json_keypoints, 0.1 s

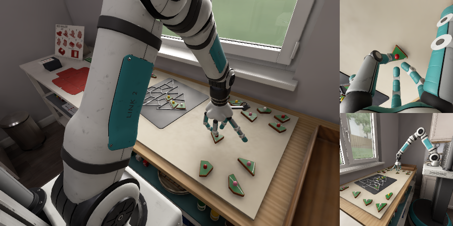R 560 8 72, 8 -2 -100, -93 37 -8, 25, tips 0 -21 147, 113 -37 129, 12 16 146, -12 17 147, -108 -35 133. Base. Camera 44 -211 613, 56 53 -63, 64 -76 -7
{"arm": {"points": [550.7, 10.1, 191.4, 580.4, -0.6, 73.5, 539.1, 15.8, 70.1], "thumb": [0.0, -20.6, 146.6], "index": [112.9, -36.5, 129.2], "middle": [12.0, 16.1, 146.5], "ring": [-11.6, 16.6, 146.7], "little": [-108.3, -35.1, 133.3]}, "base": [0.0, 0.0, 0.000]}

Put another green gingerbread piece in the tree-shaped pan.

{"arm": {"points": [550.4, 9.2, 190.5, 579.8, -2.0, 72.6, 538.6, 14.4, 69.1], "thumb": [0.0, -21.0, 146.5], "index": [112.1, -36.2, 129.5], "middle": [12.2, 16.1, 146.5], "ring": [-11.6, 15.9, 146.6], "little": [-112.8, -36.5, 128.7]}, "base": [-0.1, 0.1, 0.000]}
